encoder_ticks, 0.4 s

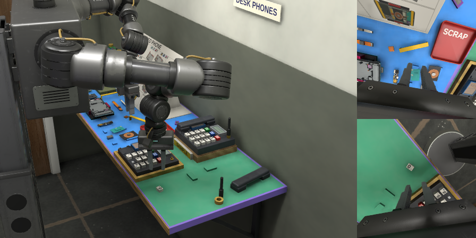R joints 83 15 -117 128 -71 -24 130, 332 -140 68, 1 0 -100, -95 32 -1, 28. L joints 88 41 -124 134 -64 -26 9, 330 279 77, 0 0 -100, 19 -98 0, 24. Torso joints 806. Base. Camera 27 -1367 881, 26 85 -45, 96 -30 0
2989,2223,716,3508,1241,1779,3523,28,3046,2514,633,3577,1321,1754,2153,24,806,0,0,2048

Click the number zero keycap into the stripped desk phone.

2957,2307,707,3520,1247,1737,3885,28,3046,2515,633,3577,1321,1755,2152,24,805,0,0,2048
